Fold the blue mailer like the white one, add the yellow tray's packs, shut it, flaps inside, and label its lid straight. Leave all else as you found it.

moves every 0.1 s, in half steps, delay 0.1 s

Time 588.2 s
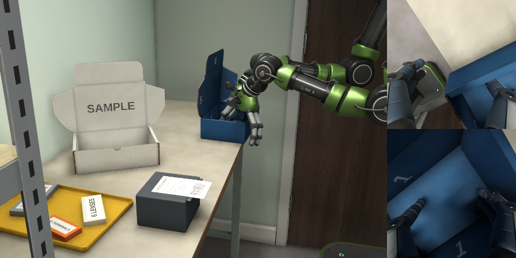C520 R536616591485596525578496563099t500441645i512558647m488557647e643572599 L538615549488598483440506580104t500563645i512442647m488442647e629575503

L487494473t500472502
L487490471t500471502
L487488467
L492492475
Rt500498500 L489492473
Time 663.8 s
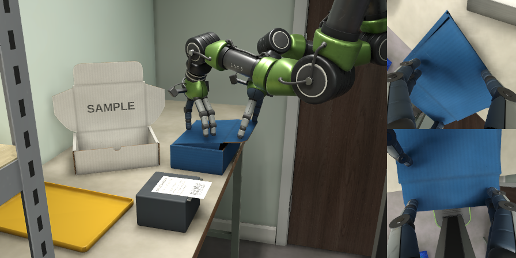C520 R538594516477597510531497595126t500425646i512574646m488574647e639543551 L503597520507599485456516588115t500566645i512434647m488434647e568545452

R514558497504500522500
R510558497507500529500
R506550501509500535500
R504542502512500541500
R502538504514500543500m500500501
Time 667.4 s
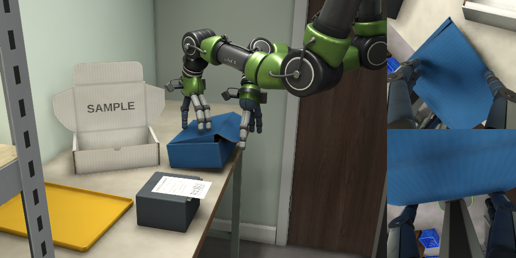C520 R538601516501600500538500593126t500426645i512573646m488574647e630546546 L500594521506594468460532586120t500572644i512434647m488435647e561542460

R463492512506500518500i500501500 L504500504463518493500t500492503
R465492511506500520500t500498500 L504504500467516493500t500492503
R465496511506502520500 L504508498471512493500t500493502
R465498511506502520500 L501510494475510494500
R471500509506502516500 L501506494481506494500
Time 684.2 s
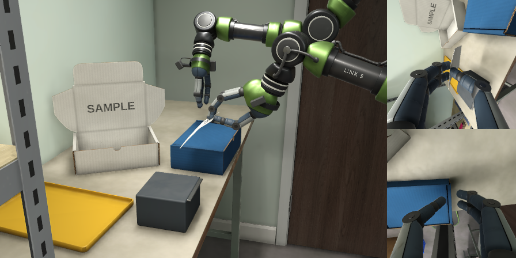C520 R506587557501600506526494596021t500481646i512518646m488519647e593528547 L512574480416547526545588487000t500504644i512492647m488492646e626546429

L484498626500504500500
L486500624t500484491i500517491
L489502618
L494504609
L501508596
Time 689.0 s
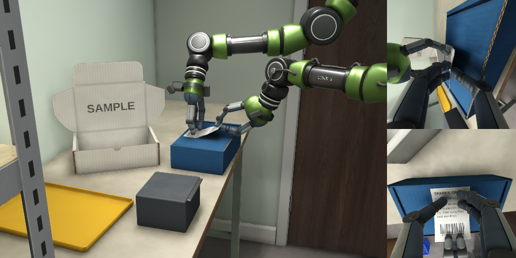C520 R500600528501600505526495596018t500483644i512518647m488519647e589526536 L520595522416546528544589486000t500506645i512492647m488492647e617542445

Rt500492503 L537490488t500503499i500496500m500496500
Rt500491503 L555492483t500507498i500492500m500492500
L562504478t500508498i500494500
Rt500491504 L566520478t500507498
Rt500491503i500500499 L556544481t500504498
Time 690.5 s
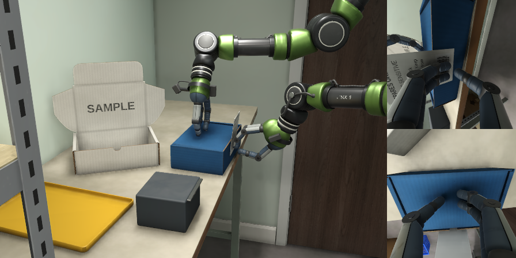C520 R506599526500600505526495596024t500478647i512519646m488519647e597533535 L533611518416546528544589486000t500510641i512493643m488493643e624545440

R547512487t500497500 Lt500509505
R547512487t500498500
R547512487t500499500
R547510487t500499501 Lm500498501
R545510488t500500501 Li500498501m500498501
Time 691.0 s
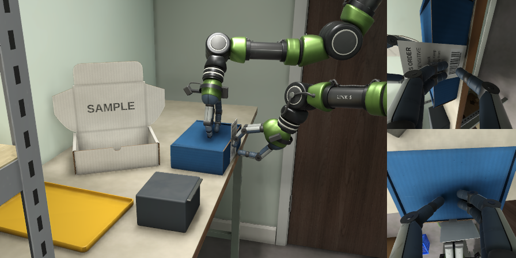C520 R514600524501600505526495596024t500478646i512519646m488519647e606537534 L534611517416547528544588485015t500517645i512485646m488485646e624545440

R539510488 Li500498501m500498501
Li500497501m500497501
R516496496t500499501
R510474501 Li500497501m500497501
R509450513 L509490485
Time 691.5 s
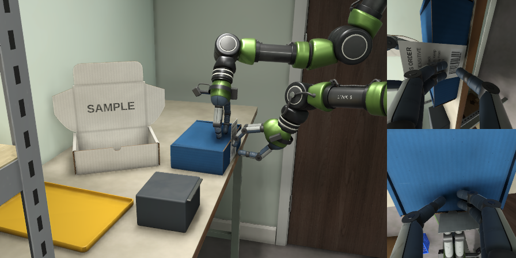C520 R520600522501600505526494596022t500479646i512519646m488519647e610539533 L534611517416547528544588485016t500517645i512484646m488484646e624545439

R509432533t500501500 L526474457
R513430553t500502499 L545460429
R514434567 L556452416i500501500m500501500
R517436575 L547458427
R516438581 L528474455
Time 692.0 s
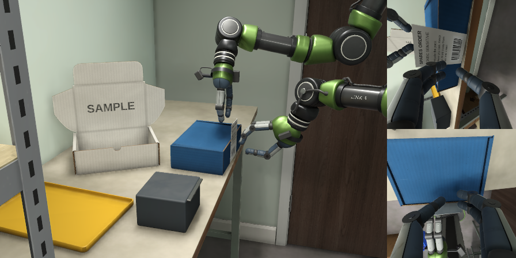C520 R522586531502600506526494596021t500480646i512519646m488519647e611540537 L541604506416547528544588485018t500517645i512482647m488482647e635547426

R512450567
R506472542
R504488518
L502498500
hold
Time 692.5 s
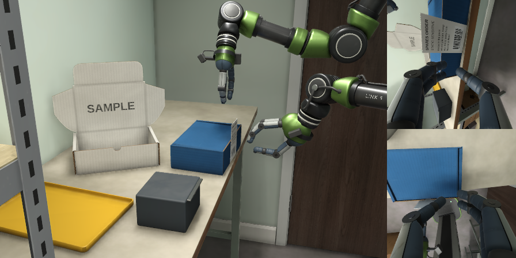C520 R523579542502600506526494596021t500481646i512519646m488519647e610539539 L543602503416547528544588485017t500517645i512483647m488483647e636547424

hold
R486508499487506507500 L504490498488508497500t500504500i500496500m500496500
R470516501471512513500 L504480496474518497500t500512500i500489500m500488500
R458524504462514518500 L502472496463524495500m500489500
R456524504458516520500 L502472496459526496500
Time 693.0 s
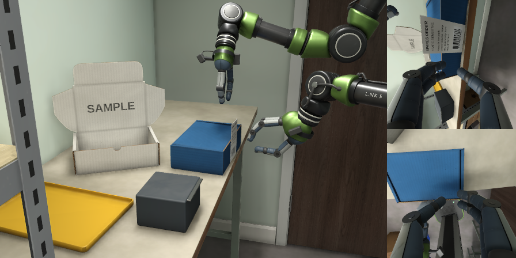C520 R520581542498600496530505595021t500481646i512519646m488519647e610539542 L543600502419550529544586475030t500524645i512477647m488477647e636547425

R456528502458516520500 L504472496459526496500
R458530498460516520500 L504472496459526496500
R461536490465514517500 L504470496461526496500
R468540481475510512500 L504470496461526494500
R477544472485506507500 L504472496461528494500
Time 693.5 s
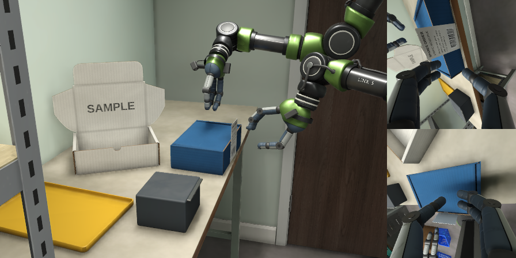C520 R510587541483593468537536586021t500481646i512519646m488518647e608537546 L544595502426562528538572442040t500529645i512472647m488472647e632547430

R485542469 L504472496459528496500
R494528476 L502474496461528496500
R499512486 L500474498463530495500
R501502494 L498478498465532493500
L496480498467534493500
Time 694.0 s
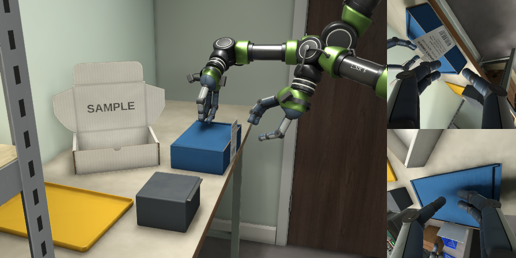C520 R507594536480591464538541583021t500481646i512519646m488518647e607537545 L544589501435572524525550417040t500529645i512472647m488472647e628546435

L494482499469534491500
L492482499469536491500
L492482501471536491500
L492484501471538491500
L492482501471538491500
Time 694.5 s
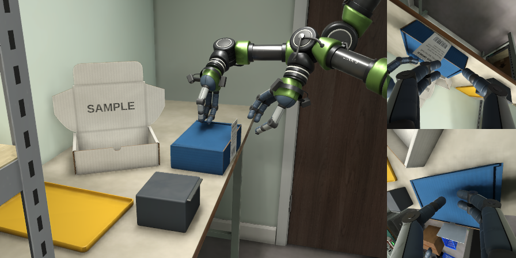C520 R507594536480591464538541583021t500481646i512519646m488518647e607537545 L542586501446581522503528404040t500529645i512472647m488472647e625545439

L494484501471538491500
L494484501471536491500
L492484501471536491500
L492484503473538491500
L490486505475540490500
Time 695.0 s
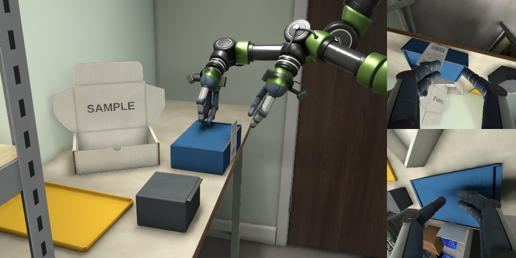C520 R507594536480591464538541583021t500481646i512519646m488518647e607537545 L541583502458589517477507403040t500529645i512472647m488472647e621544443

L491488507477540490500
L489490509477542492500
L489492513481544492500
L487494515483544492500
L488496517485544489500
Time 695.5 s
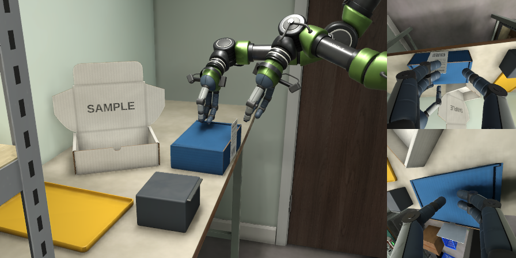C520 R507594536480591464538541583021t500481646i512519646m488518647e607537545 L538581504470594512448494415040t500529645i512472647m488472647e618542446

L486496519485544489500
L486498519485544491500
L488498519485544491500
L488496519487544491500
L488496519487546489500
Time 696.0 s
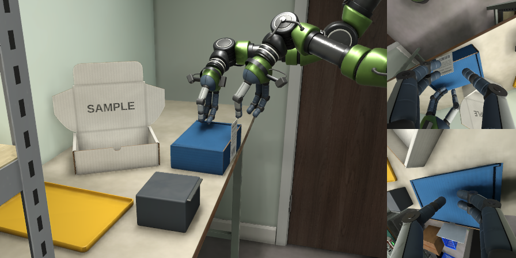C520 R507594536480591464538541583021t500481646i512519646m488518647e607537545 L535580509481598509422491438040t500529645i512472647m488472647e615540449

L488498519487546489500
L488498519487546491500
L488500519487544493500
L490502521489546493500
L490502521489546493500
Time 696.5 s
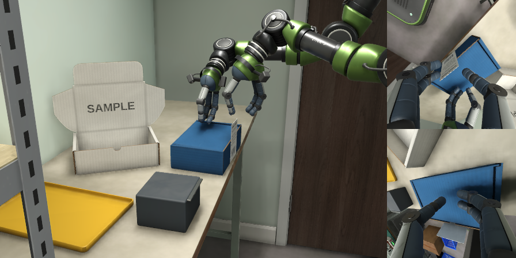C520 R507594536480591464538541583021t500481646i512519646m488518647e607537545 L533581513491599504405492469040t500529645i512472647m488472647e611538453

L490504521491546493500
L492506521493546495500
L492506523493548495500
L492506523493548495500
L492508523495546494500
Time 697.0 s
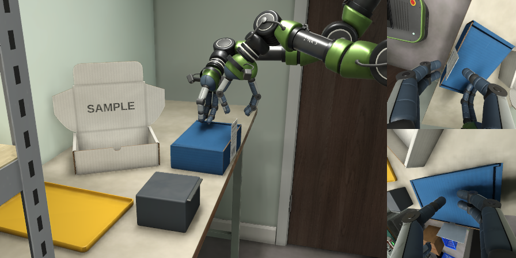C520 R507594536480591464538541583021t500481646i512519646m488518647e607537545 L530582518496600499400497504040t500529645i512472647m488472647e608536455

L494518521496542496500
L494528517496536496500
L497536510498524498500
L500540504
L502540500
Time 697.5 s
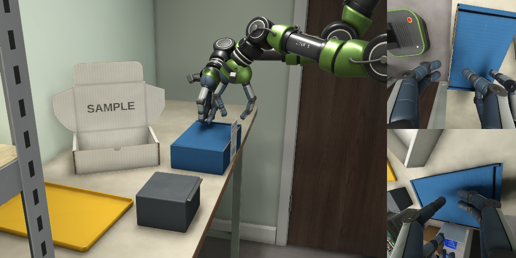C520 R507594536480591464538541583021t500481646i512519646m488518647e607537545 L529587523499600496405500531040t500529645i512472647m488472647e606535456

L504538498
L502526498
hold
L502502498
hold
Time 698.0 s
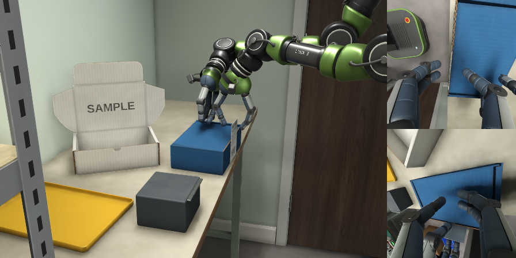C520 R507594536480591464538541583021t500481646i512519646m488518647e607537545 L529594523499600497405500531040t500529645i512472647m488472647e606535456

hold
Lt500495500i500506500m500506500
hold
Lt500495500i500506500m500506500
Lt500495500i500506500m500506500
Lt500495500i500506500m500506500
Lt500495500i500506500m500506500
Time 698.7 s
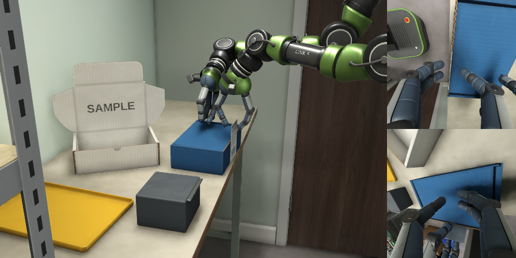C520 R507594536480591464538541583021t500481646i512519646m488518647e607537545 L529594523499600497405500531026t500523645i512480647m488479647e606535456

Lt500495500i500506499m500506499
Lt500495500i500506499m500506499
Lt500495500i500506500m500506500
Lt500495500
Lt500495500i500504500m500504500
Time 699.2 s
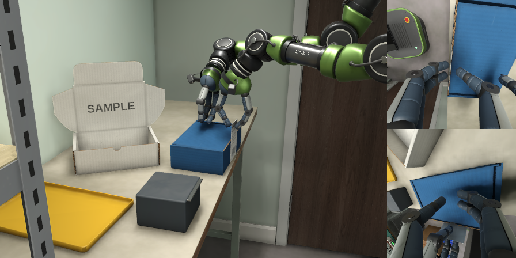C520 R507594536480591464538541583021t500481646i512519646m488518647e607537545 L529594523499600497405500531010t500515645i512488647m488488647e606535456

Lt500495500i500505500m500505500
Lt500495500i500505500m500505500
Lt500495500i500505500m500505500
R502504498 Lt500495500m500504500
R502516500 Lt500494497i500506497m500506497
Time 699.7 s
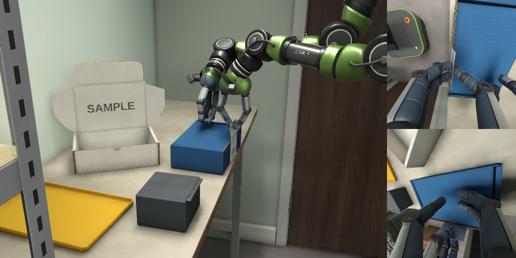C520 R507594536480591464538541583021t500481646i512519646m488518647e607537545 L529594523499600497405500531000t500509646i512493647m488493647e606535456

R500524500 Lt500486492i500512494m500511494
R500524500 Lt500481488i500517491m500516491
R502518498 L506498495i500516492
L513496493t500481490i500516492m500516492
L521496492t500482490
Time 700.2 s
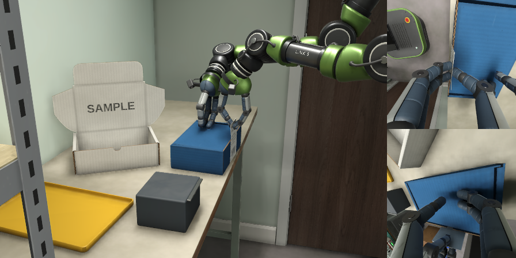C520 R507599537480591464538541583020t500481646i512518646m488517646e606536546 L529594522499600497405500531000t500507644i512494646m488494646e607536455

Ri500501501 L527496489
Rm500502501 L529492489t500483491
L529488489
Rm500503501 L527482489
Ri500502502 L523474492
